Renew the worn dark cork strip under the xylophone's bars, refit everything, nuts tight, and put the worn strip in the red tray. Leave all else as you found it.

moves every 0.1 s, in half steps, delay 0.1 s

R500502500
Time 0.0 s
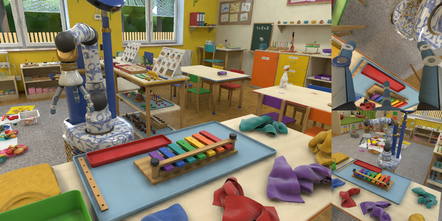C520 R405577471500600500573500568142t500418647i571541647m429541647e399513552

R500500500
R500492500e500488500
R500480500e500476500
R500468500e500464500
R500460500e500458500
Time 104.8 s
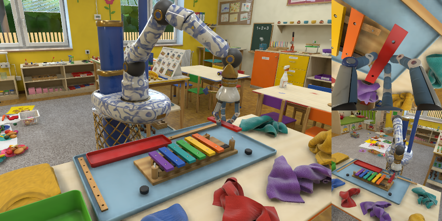C520 R562591472499600500584501554025t500468647i514509645m491508647e498490501

R549568545
R528576528
R513570514
R504554505
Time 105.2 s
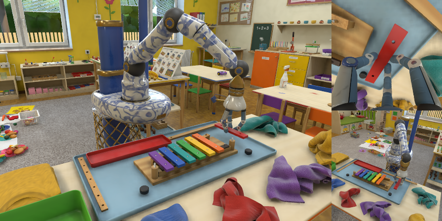C520 R569605479499600500584501554025t500468647i514509645m491508647e507497500

R501538503
R499520502m502494497
hold
hold
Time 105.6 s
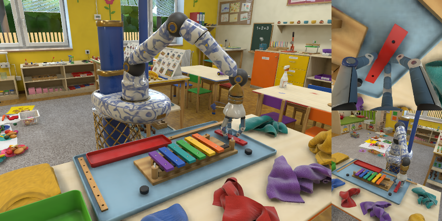C520 R569610479500600500584500554025t500468647i514509645m491508646e508500500

hold
hold
R500502500
R503506499
R504510500
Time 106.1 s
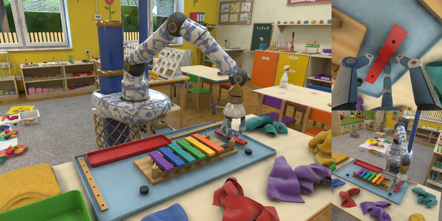C520 R569610479500600500584500554025t500468647i514509645m490508646e508500500

R504512500
R503512499
R500510500
R500510500
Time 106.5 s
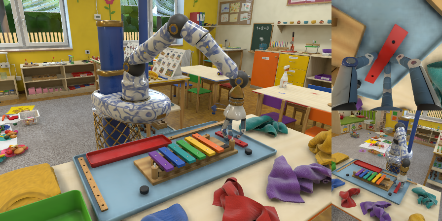C520 R570612479500600500584500554025t500468647i514509645m490508646e509501499

R500502500
hold
hold
Ri501499499m501494498
hold
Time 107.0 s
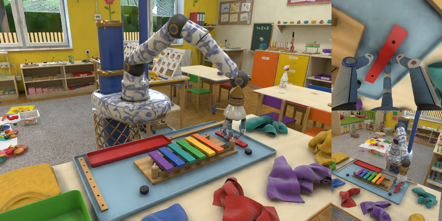C520 R570612479500600500584501554025t500468647i514509645m490508646e509501499

hold
R502502501t500504499i500499500m501497499
Rt500501500i500500501m500499500
R502500501t500499500m499500500
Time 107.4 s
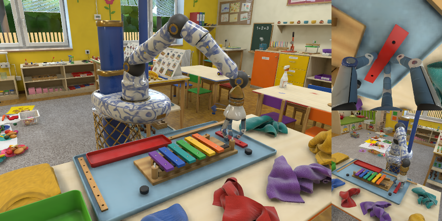C520 R570612479500600500584500554026t500467647i514509644m490508646e509501499

R502500501t500498500i501501500m499501500
R501494503t500498500i502501500m498501500
R499490502t500498500i503502500m497501500
R500482500t500498500
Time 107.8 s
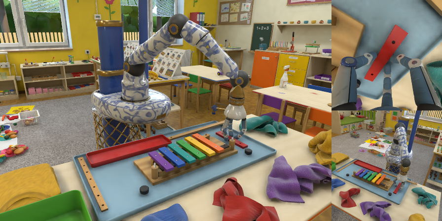C520 R571611479500600500584500554030t500465647i516510645m488509646e509500500

R501476498t500500499i507504501m492503500
R499464497t500502499i507504501m489505500
R492454494t500504500i506503501m490505501
R478442482t500505501
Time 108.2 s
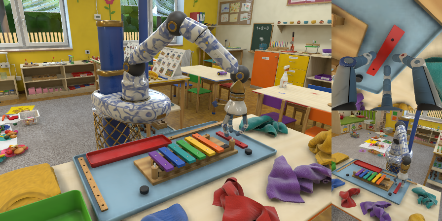C520 R570604479500600500584500555040t500465646i522513646m480512646e506496501

R462438465t500505500
R441454445i502500501m498500500
R423474431
R415492425
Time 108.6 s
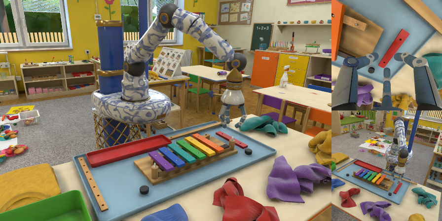C520 R560593470500600500584500554042t500470647i525514647m475514647e496490499

R417502426499500502500
R426514433
R441520445
R460528464
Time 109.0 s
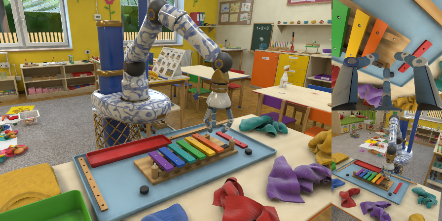C520 R544594455500600499584501554042t500471646i525514647m475514647e488489494

R478530482
R492520494
hold
hold
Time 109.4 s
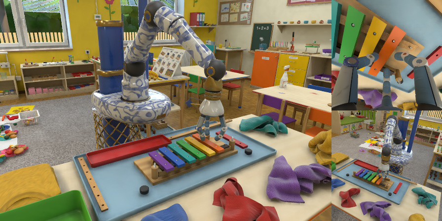C520 R540598451499600499584501554042t500471646i525514647m475514647e487490492

hold
R500508500
R500512500
R500514500
R500514500
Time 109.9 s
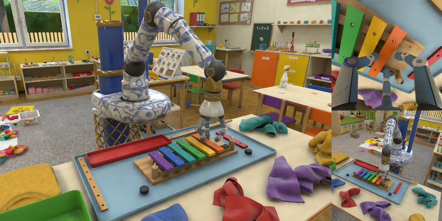C520 R540599451499600499584501554042t500471646i525514647m475514647e487491491

R500514500
R500512500
R500512500
R500510500
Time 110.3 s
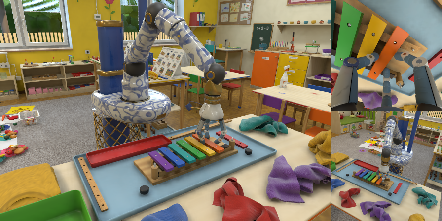C520 R540602451499600499584501554042t500471646i525514647m475514647e488492491

R500508500
hold
hold
Ri498500500m501500500
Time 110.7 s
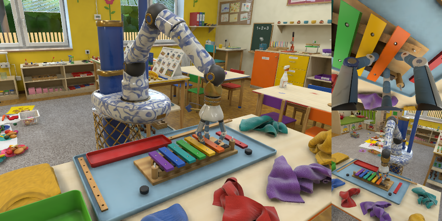C520 R540603451499600499584501554042t500471646i525514647m475514647e488493490

Ri495498500m505498500
Ri495497500
Ri495497500m505497500
Ri499499499m505497500
Rm505497500
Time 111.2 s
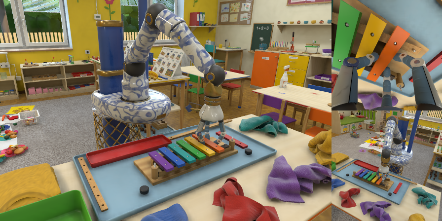C520 R540603451499600499584501554036t500470647i521512647m479512647e488492491

Rm505496499
Rm505496499
Rm502498499
Rt500505499i495497499m505496498
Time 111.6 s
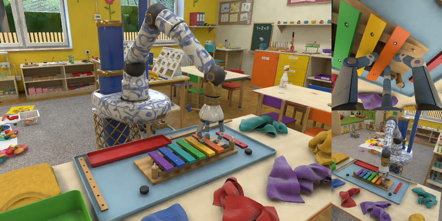C520 R540603451499600499584501554034t500470647i521512646m483511647e488492491

Ri495497498m505496497
R498500499m505495497
R500496500t500506498
R500488500t500505499i497497499m504495498
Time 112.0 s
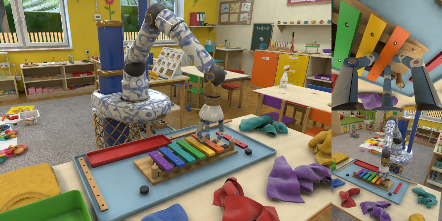C520 R540603451499600499584501554030t500471647i518511645m486511646e488492491

R500480500
R504472505
R514466512
R531468527
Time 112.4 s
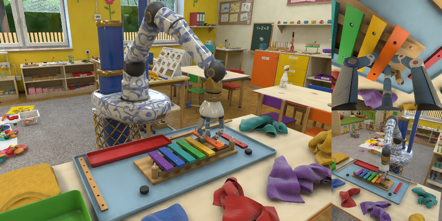C520 R540597452499600499584501554028t500470647i516511645m487510646e487490493

R550474546
R569484562502498501500
R581494571
R582510572500498500500
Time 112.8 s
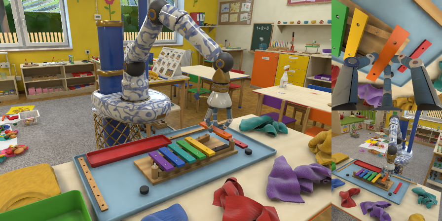C520 R552592462499600500583501555028t500470647i516511645m487510646e494489498

R581524571
R566540559
R544556541
R524558524501498498500
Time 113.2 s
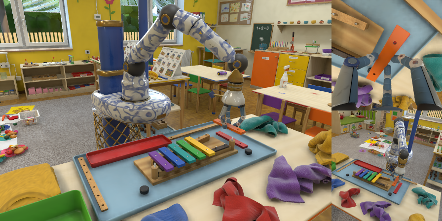C520 R567598476499600499583502556028t500470647i516511645m487510646e505495501

R511548510
R504530502
hold
hold
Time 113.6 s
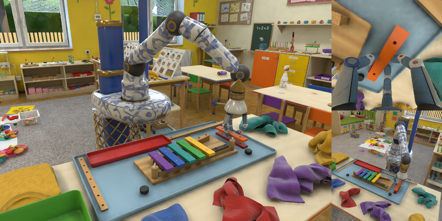C520 R570607478499600500583501556028t500470647i516511645m487510646e507499500

hold
R500506500
R500510500
R500512500
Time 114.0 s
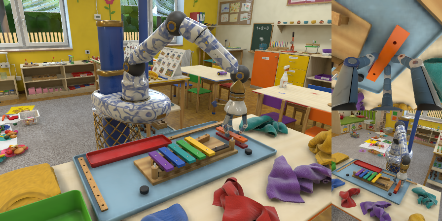C520 R570607478499600500583501556028t500470647i516511645m487510646e508499500

R500512500
R500512500
R500510500
R500510500
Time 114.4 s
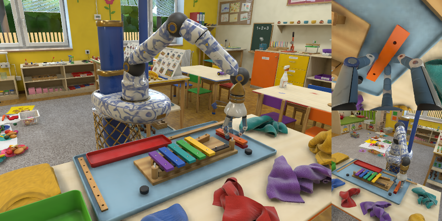C520 R570609478499600500583501556028t500470647i516511645m487510646e508500499

R500510500
R500508500
R500502500
hold
